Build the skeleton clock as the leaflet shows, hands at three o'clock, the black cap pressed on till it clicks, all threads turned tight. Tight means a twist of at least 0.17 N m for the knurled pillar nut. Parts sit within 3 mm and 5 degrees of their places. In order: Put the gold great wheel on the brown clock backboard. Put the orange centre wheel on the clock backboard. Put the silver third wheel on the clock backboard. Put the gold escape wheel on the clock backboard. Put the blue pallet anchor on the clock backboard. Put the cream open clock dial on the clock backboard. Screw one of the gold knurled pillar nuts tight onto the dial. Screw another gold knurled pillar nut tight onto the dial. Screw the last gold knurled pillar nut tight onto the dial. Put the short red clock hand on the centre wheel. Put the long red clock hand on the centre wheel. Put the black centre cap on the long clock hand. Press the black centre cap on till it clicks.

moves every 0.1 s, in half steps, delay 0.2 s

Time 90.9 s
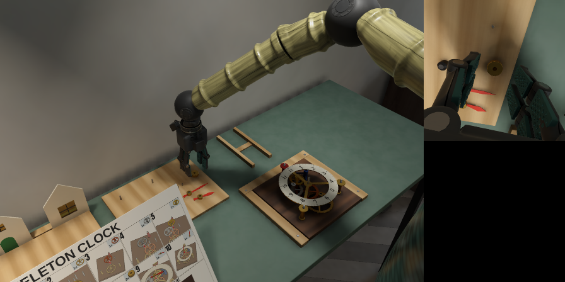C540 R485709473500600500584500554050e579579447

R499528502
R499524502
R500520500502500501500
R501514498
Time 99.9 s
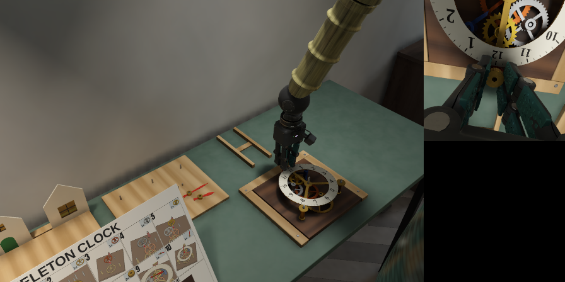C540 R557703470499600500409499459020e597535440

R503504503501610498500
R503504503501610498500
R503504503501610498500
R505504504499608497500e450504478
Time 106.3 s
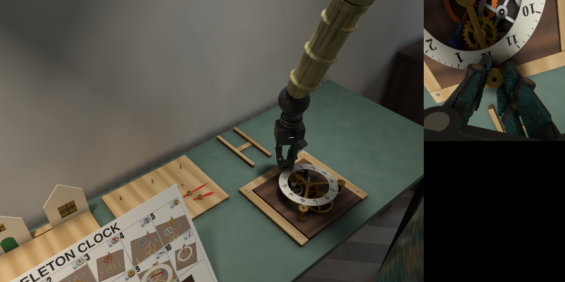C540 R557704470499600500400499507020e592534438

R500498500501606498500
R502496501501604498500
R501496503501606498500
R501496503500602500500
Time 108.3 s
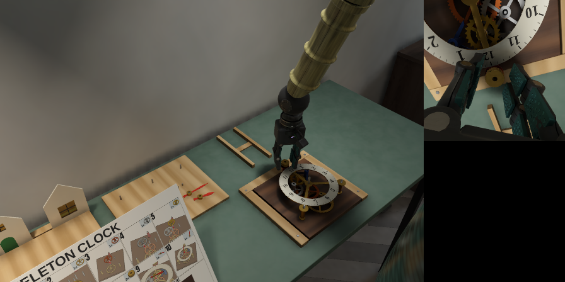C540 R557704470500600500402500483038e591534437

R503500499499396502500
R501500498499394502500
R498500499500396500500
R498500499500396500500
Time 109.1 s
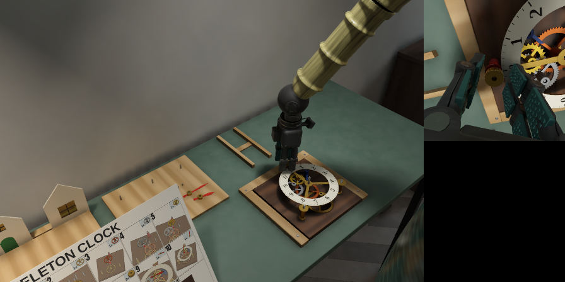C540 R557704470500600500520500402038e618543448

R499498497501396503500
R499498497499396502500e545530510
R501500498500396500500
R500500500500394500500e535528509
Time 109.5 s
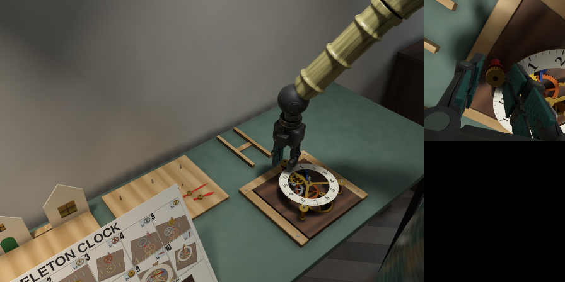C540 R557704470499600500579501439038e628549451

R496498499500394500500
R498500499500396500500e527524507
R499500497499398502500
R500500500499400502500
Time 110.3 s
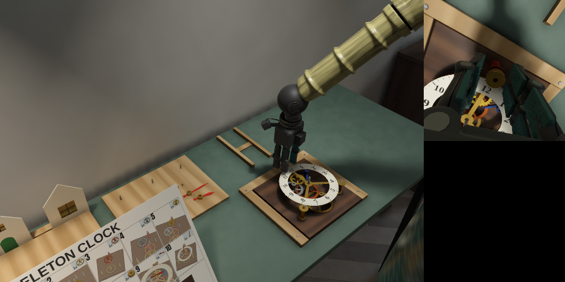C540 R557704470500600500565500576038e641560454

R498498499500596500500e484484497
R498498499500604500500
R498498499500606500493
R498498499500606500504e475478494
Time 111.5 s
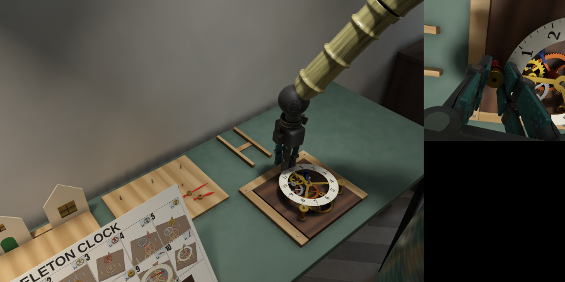C540 R557704470499600500538500407020e624547450

R500496500501604498500
R500496500501606498500
R500496500501606498500e440476476
R499496502501604498500
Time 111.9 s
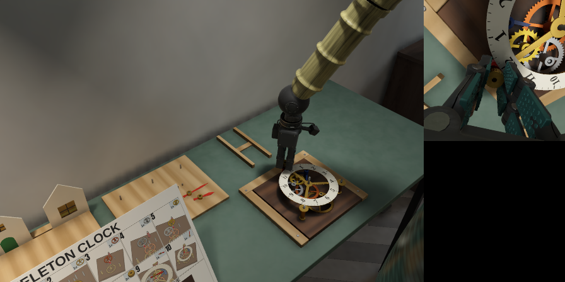C540 R557704470499600500460499408020e612541446

R501496503501606498500
R501496503501606498500
R502496501501604498500
R502496501501606498500
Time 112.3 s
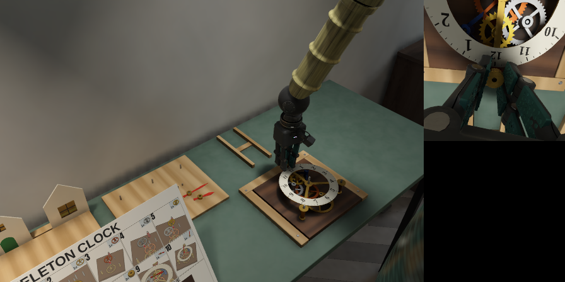C540 R557704470499600500406499465020e599536441

R502496501501606498500
R502496501501604498500
R502496501501604498500e457494478
R502496501501604498500
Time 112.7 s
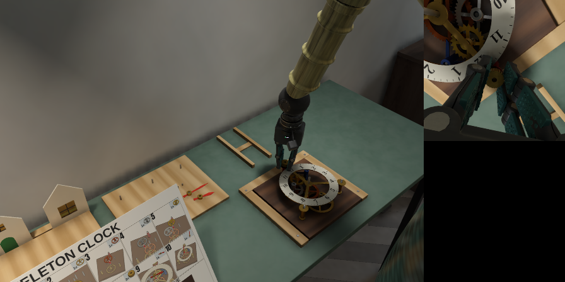C540 R557704470499600500410499544020e587534436

R501496503500606500500
R501496503498602499500
R501496503501568498500
R501496503501526498500
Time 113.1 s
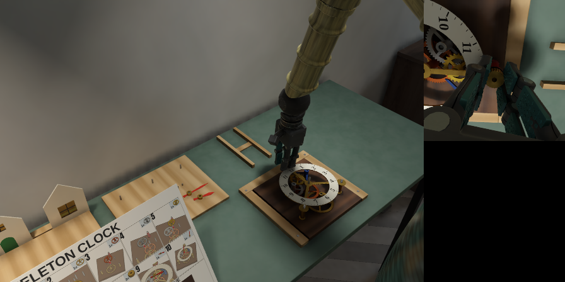C540 R557704470499600500469500595020e578533431

hold
hold
R502496501500476500518
R502496501500450500500
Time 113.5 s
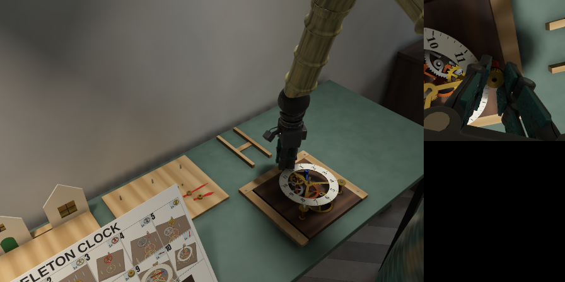C540 R557704470499600500490500599020e574534429

R502496501500424500500
R502496501500402500500
R502496501500392500500
R501496498500392500500e550498522
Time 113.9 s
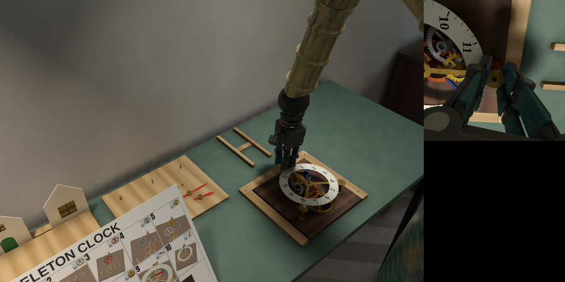C540 R557704470499600500450500587020e578533431

R499500497500392500500
R498500499500394500500
R498500499500394500500
R499500497500396500500e559510525
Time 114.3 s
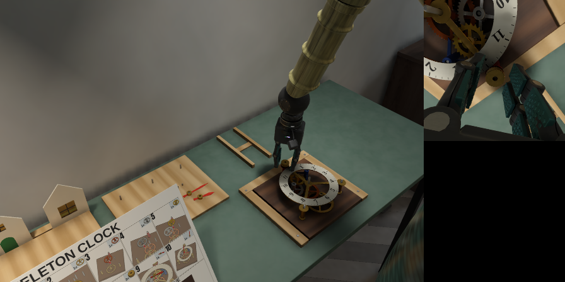C540 R557704470500600500402500522038e587534436

R501500498499396502500
R500500500499396502500
R498500499500396500500
R499500497500396500500
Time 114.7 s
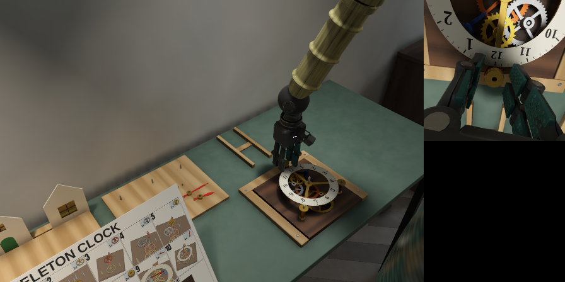C540 R557704470500600500416499445038e600536441

R499500497500396500500
R501500498499396502500e564530523
R501500498499394502500e567532522
R500500500501396503500
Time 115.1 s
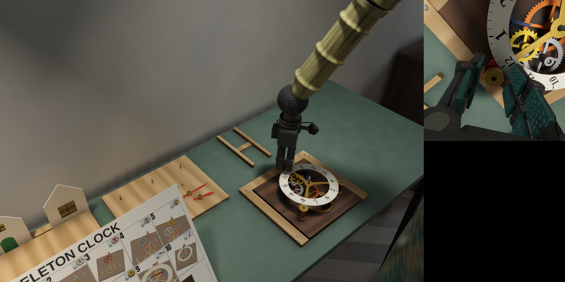C540 R557704470500600500471500404038e612541446

R498500499502396501500e551532517
R499500497500396500500
R499498497500394500500
R501500498500394500500e537528510
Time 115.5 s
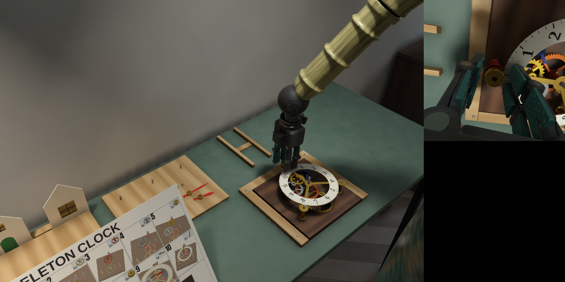C540 R557704470500600500557500418038e625548450

R498500499499394502500
R498500499499396502500
R499498497502396501500e530522505
R499498497502394501500
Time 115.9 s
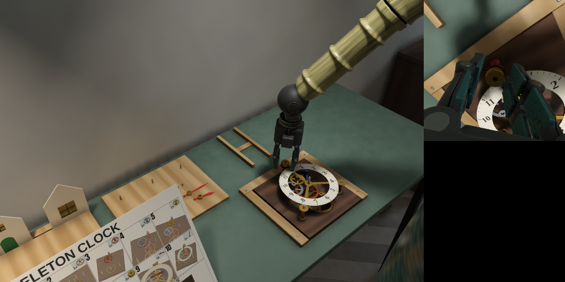C540 R557704470500600500597500475038e634554453

R500500500500398500500
R500500500500402500500e520520504
R498500499500418500500
R499500497499444502476
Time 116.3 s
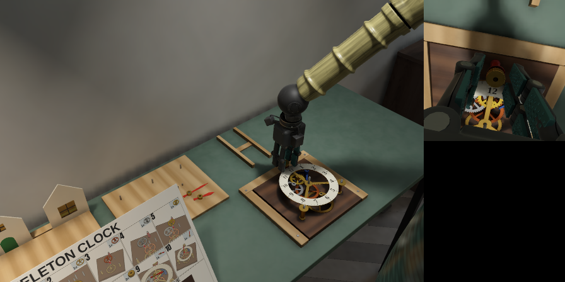C540 R557704470500600500581500558038e639558454

R498498499500504500500
R498498499500566500500e490492499
R498498499500596500500
R499498497500604500500e482482496
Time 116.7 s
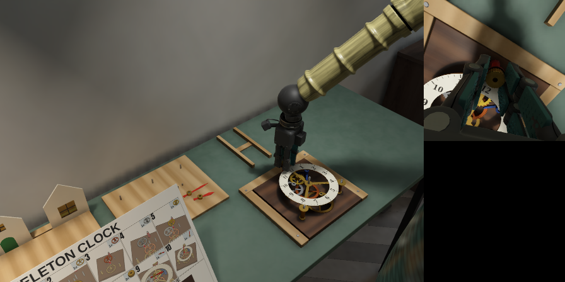C540 R557704470500600500569500572021e641560454

R501498498500606500500
R500498500500606500493e475478494
R500498500499606497500
R500498500499606497500e471474493
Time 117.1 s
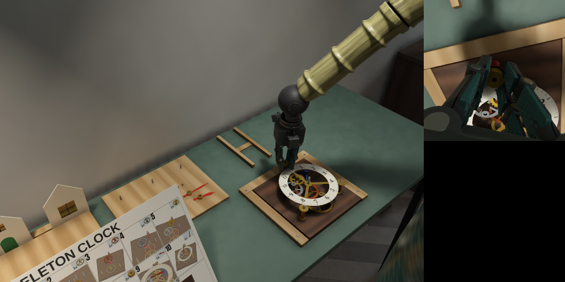C540 R557704470499600500600501502020e637556453

R500498500501604498500
R500498500501604498500e461472490
R500498500501606498500
R500498500501606498500e454470487
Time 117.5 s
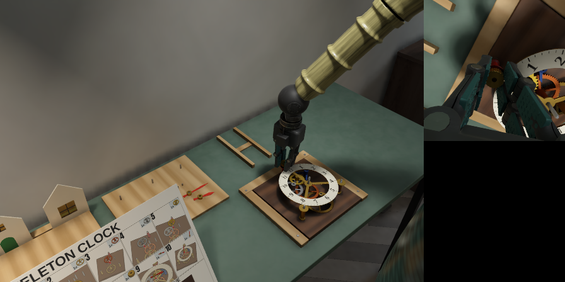C540 R557704470499600500571500430020e630551452

R500498500499606497500
R500498500499606497500
R502498501501606498500
R502496501501606498500e438472478
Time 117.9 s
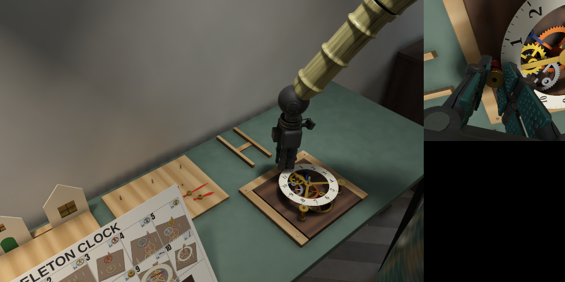C540 R557704470499600500499500400020e621545449

R502496501501606498500
R502496501501604498500
R502496501499604497500
R502496501500606500500e447484476
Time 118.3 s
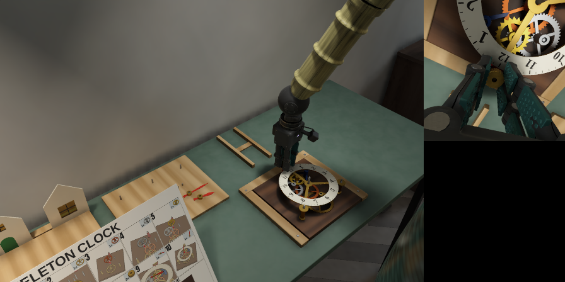C540 R557704470499600500427499431020e607539444

R500496500500606500500
R500496500501606498500
R500496500501604498500
R502496501501604498500
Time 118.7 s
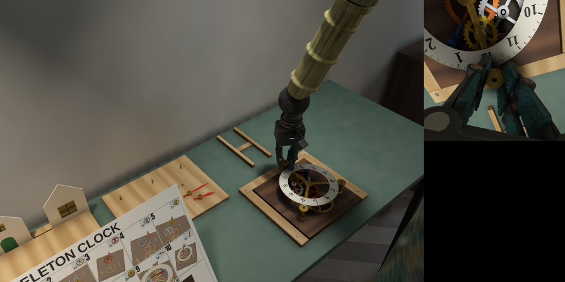C540 R557704470499600500400499505020e595535439

R502496501501606498500e457494478
R502496501500606500500
R502496501500604500500
R502496501501602498500
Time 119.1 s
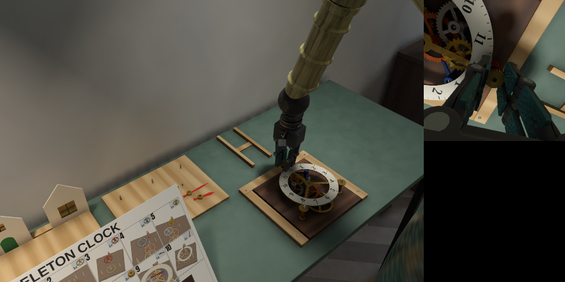C540 R557705470499600500434500575020e584534434

R501496503501568498500
R501496503501526498500
hold
hold
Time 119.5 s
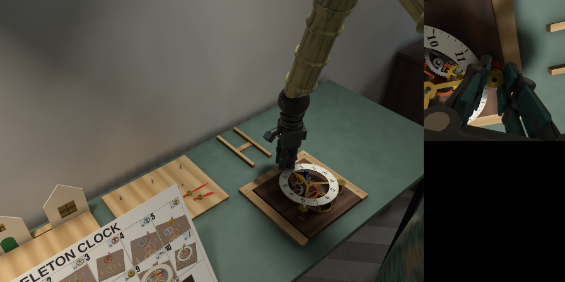C540 R557705470499600500487500599020e576534430

R502496501500476500518
R502496501500450500500
R500496500500424500500
R499500497500404500500
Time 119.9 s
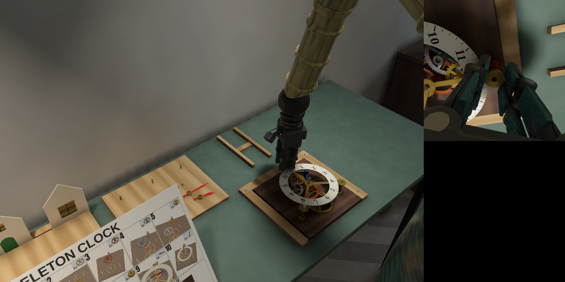C540 R557704470499600500478500597032e576534430

R499500497500396500500
R501500498500396500500e547504524
R499500497500396500500
R500500500500394500500
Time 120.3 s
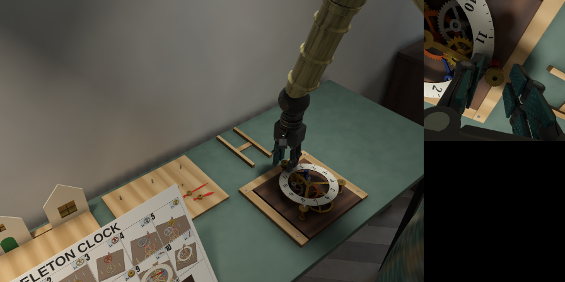C540 R557704470499600500425500566038e584534434

R498500499500394500500e555508524
R499500497500396500500
R501500498500398500500
R500498500500398500500e563520527
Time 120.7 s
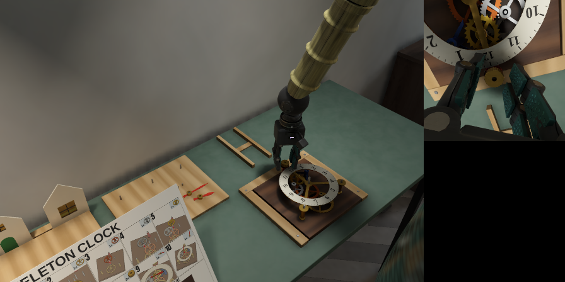C540 R557704470500600500402500482038e595535439

R498498499499396502500
R499500497499396502500
R501502498500394500500
R499500497500396500500
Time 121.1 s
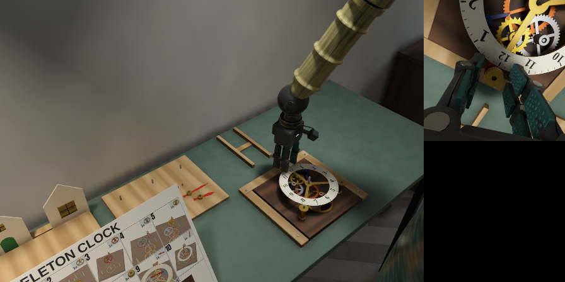C540 R557704470500600500436500423038e608539445

R498498499499396502500e563532520
R499500497499394502500
R501500498501396503500e550532514
R498500499502396501500
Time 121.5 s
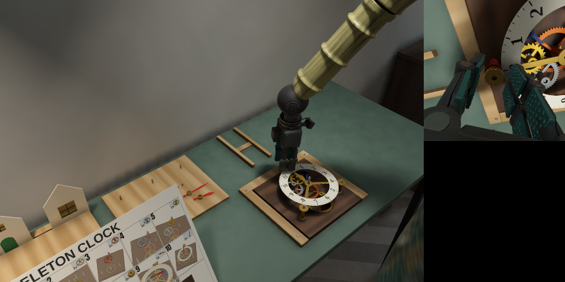C540 R557704470500600500521500402038e621545449

R498500499500396500500e541530511
R499500497500394500500
R501500498499394502500e539528509
R498498499499394502500
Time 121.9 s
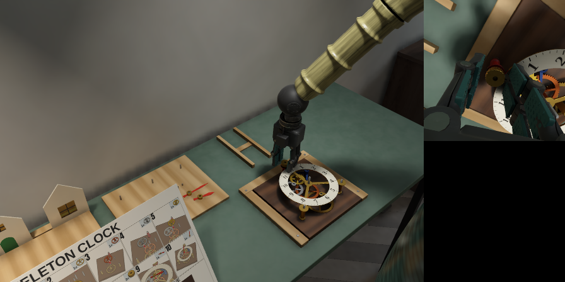C540 R557704470500600500579500438038e631552452

R500500500500396500500e527524507
R498500499502396501500
R498498499501398503500e522518503
R499498497500402500500
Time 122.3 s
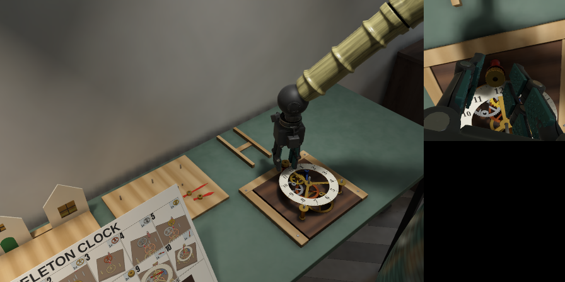C540 R557704470500600500597500524038e638557454

R501500498500418500500e516516503
R498500499500444500478
R498500499500504500500
R499498497500566500500e492490498
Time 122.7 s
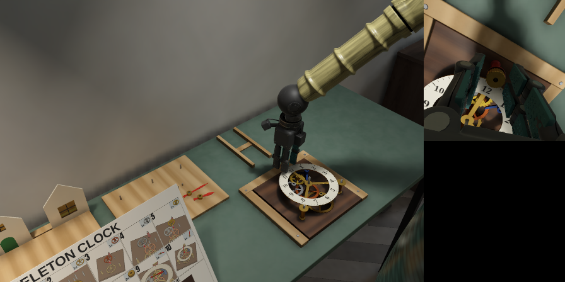C540 R557704470500600500562500579038e641561454

R499498497500596500500
R500498500500602500500e482484496
R500500500500602500500
R500498500500602500500e480480496
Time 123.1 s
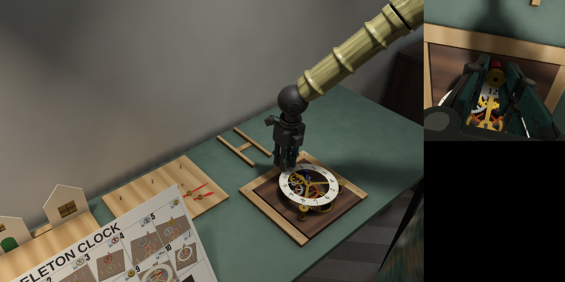C540 R557704470499600500591501541021e640559454

R500498500499604497500
R500500500499606497500e470478495
R500498500501606498500
R500498500501608498500e463472490
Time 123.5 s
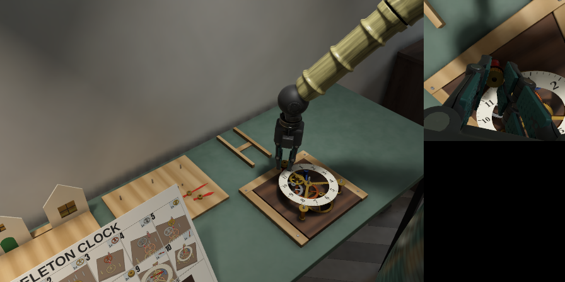C540 R557704470499600500594500465020e635555453

R500498500501608498500
R500498500501606498500e456470488
R502498501501606498500
R502498501501606498500
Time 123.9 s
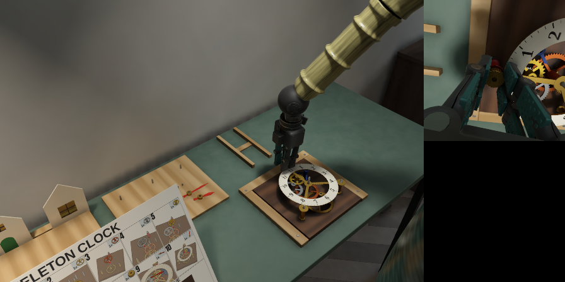C540 R557704470499600500539500408020e627549451

R502498501499606497500
R502498501499608497500e444472480
R502498501501608498500
R502498501501606498500
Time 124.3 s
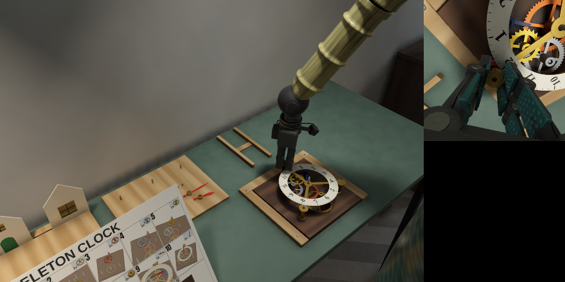C540 R557704470499600500470499405020e616543448

R502498501501606498500e438478476
R502498501501606498500
R502498501501608498500
R502498501501606498500
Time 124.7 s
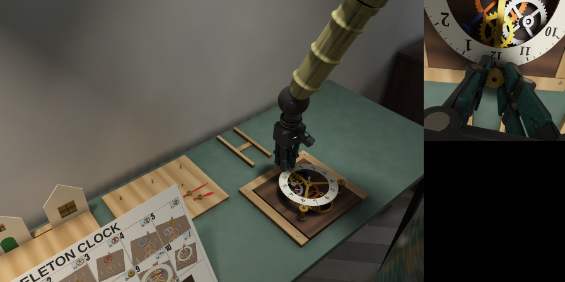C540 R557704470499600500410499456020e603538443

R502498501501580498500
R502496501500538500500
R502496501500510500500
hold
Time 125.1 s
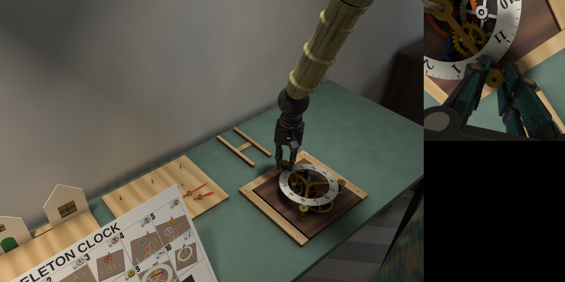C540 R557705470500600500404500529022e591535438

hold
R500496500500526500500
R500496500500568500500e473494487
R500496500500568500500
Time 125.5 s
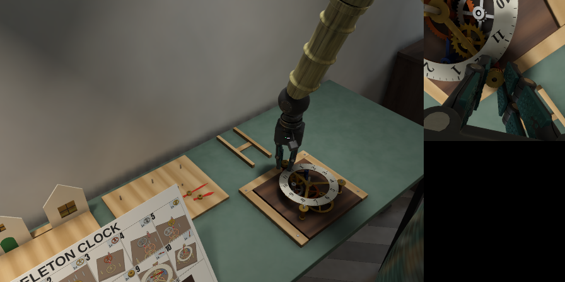C540 R557705470499600500406499533021e590535437

R500496500501534498500
hold
hold
R502498501500546500500
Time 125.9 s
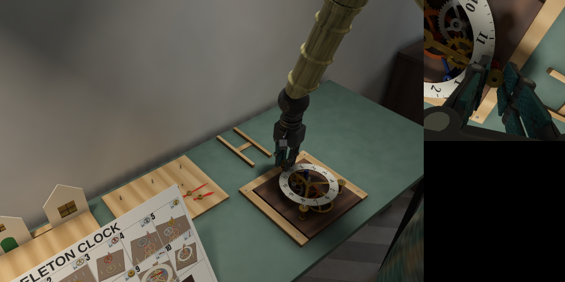C540 R557705470500600500424500565020e586534435

R502498501500592500500
R500496500501608498500
R499496502501600498513e461498479
R499496502502544501500
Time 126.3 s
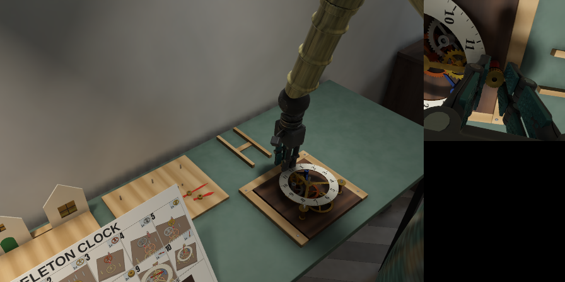C540 R557705470499600499458500591022e582534433

R502496501502480501500
R503500499500438500500
R499500497500420500500
R499498497500416500500
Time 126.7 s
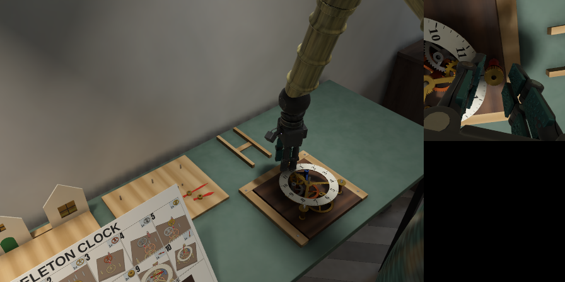C540 R558704470499600500474500597036e579533431

R501498498500416500500
R500498500500416500500
R500498500500418500500
R498498499500430500500
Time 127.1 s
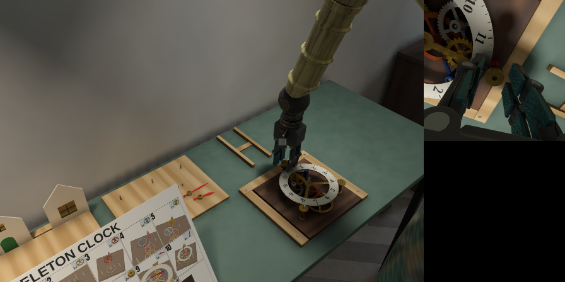C540 R557704470499600500427500568036e585533435

R498494499500446500500e532502512
R499478497500470500500
R499456497500488500514
R493436496500486500500
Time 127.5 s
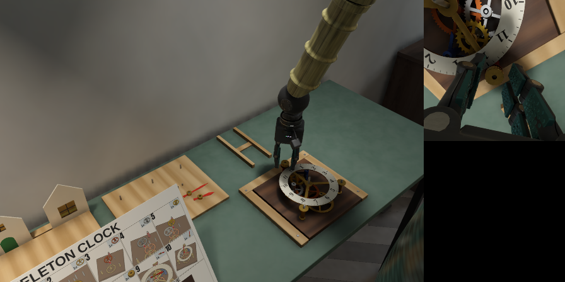C540 R557703470500600500402500519036e592534438

R480430491500476500500
R453454483500468500500
R428486475500464500500e477502495
R416506473500464500500e465516499
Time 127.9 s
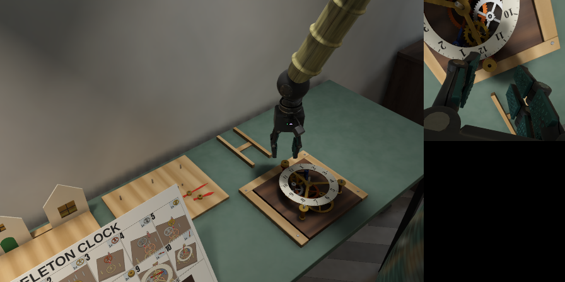C540 R554689469499600500400499504050e598525434

R416510473500464500500e459522497
R419508472500464500500e457522497
R418506469500462500500e459522497
R418508469500462500500
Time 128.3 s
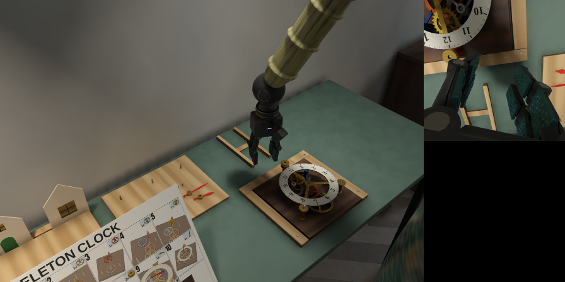C540 R538690464500600500402500479050e590527433

R418510467500464500500
R416508467499464502500
R421508466499464502500
R420508468500462500500e463530497
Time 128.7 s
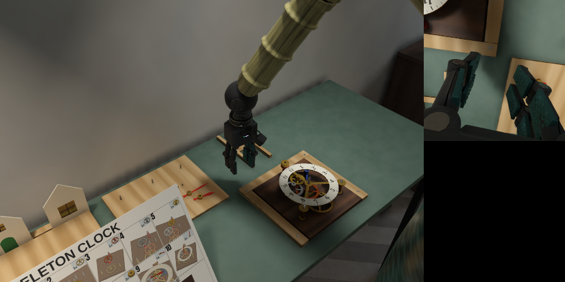C540 R518692456500600500414500449050e580532432

R419510465500462500500e463532497
R419510465500464500500e462532494
R421508464499464502500
R422508462499464502500
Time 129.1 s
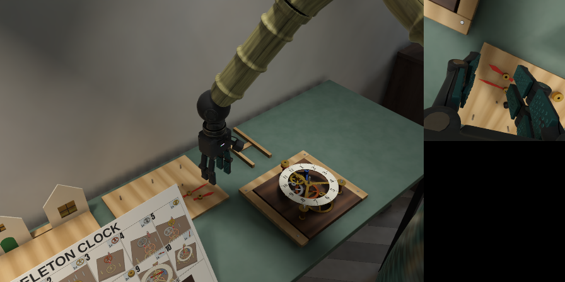C540 R502694450500600500429500429050e572539431

R422508460500464500500
R423508460502464501500
R421510458501464503500e461538490
R421508458499462502500
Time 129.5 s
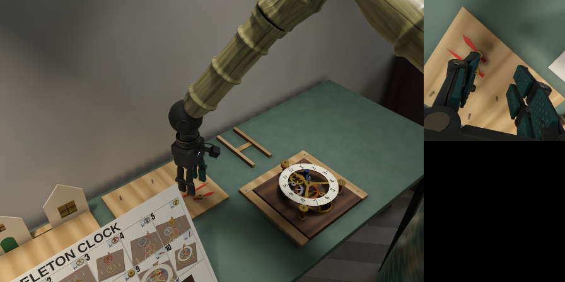C540 R485696441501600500451500413050e562546428

R424510461500462500500
R425510459500464500500
R424510454499464502500
R423508452499464502500
